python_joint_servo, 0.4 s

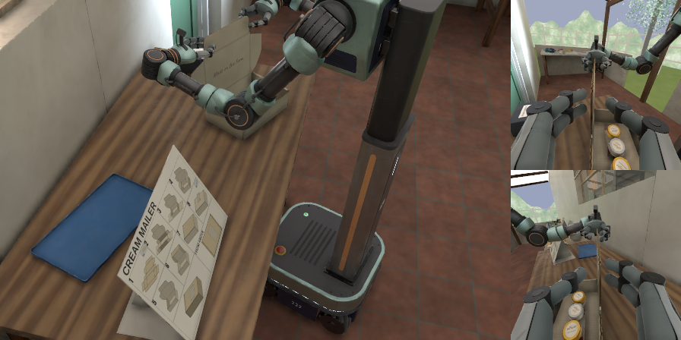R joints 10 21 97 101 -83 21, 493 -117 1073, 12 98 -14, 99 -13 -4, 24, tips 0 -21 145, 12 20 147, -12 20 147. L joints 26 11 77 95 -102 14, 520 91 1074, -14 -98 -14, -99 13 4, 25, tips 0 22 145, 12 -20 146, -12 -20 146. Torso joints 782. Base. Camera -346 1292 1944, 34 -63 -70, -85 -52 5
right.servo_j([0.176, 0.361, 1.701, 1.759, -1.452, 0.361])
right.gripper.move(0.024)
right.move_thumb(0.000, -0.021, 0.145)
right.move_index(0.012, 0.020, 0.147)
right.move_middle(-0.012, 0.020, 0.147)
left.servo_j([0.461, 0.199, 1.340, 1.657, -1.783, 0.253])
left.gripper.move(0.025)
left.move_thumb(0.000, 0.022, 0.145)
left.move_index(0.012, -0.020, 0.146)
left.move_middle(-0.012, -0.020, 0.146)
torso.move(0.782)
base.move(0.000, 0.000, 0.000)

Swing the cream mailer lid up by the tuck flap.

right.gripper.move(0.011)
right.move_thumb(0.000, -0.015, 0.145)
right.move_index(0.012, 0.012, 0.147)
right.move_middle(-0.012, 0.011, 0.147)
left.gripper.move(0.012)
left.move_thumb(0.000, 0.016, 0.145)
left.move_index(0.012, -0.012, 0.146)
left.move_middle(-0.012, -0.012, 0.146)
